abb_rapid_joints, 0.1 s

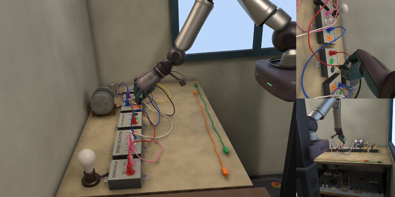R joints 29 48 26 106 0 -20 -69, 635 -64 124, 39 -39 -83, 78 62 8, 1, tips 16 35 124, 16 59 125, 7 45 63, -10 43 56, -22 42 51. Torso joints 716. Base. Camera 600 985 580, 0 -92 -40, -100 3 -8
MoveAbsJ [29.5,47.7,26.0,106.2,0.0,-20.0,-68.5], vmax, fine, tool0;
g_MoveTo 1.5;
Set_thumb [15.7,35.3,124.1];
Set_index [16.5,58.9,124.9];
Set_middle [6.8,44.7,62.8];
Set_ring [-10.0,43.3,55.7];
Set_little [-21.9,41.8,51.1];
Set_torso [716.1];
Set_base [0.0,0.0,0.0];

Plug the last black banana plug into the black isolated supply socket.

MoveAbsJ [25.1,52.3,20.6,102.5,-2.7,-25.6,-74.3], vmax, fine, tool0;
g_MoveTo 0.0;
Set_thumb [16.7,51.3,119.1];
Set_index [18.5,44.9,119.9];
Set_middle [6.7,44.8,62.7];
Set_ring [-10.1,43.5,55.4];
Set_little [-21.5,41.9,51.2];
Set_base [0.1,-0.1,0.0];
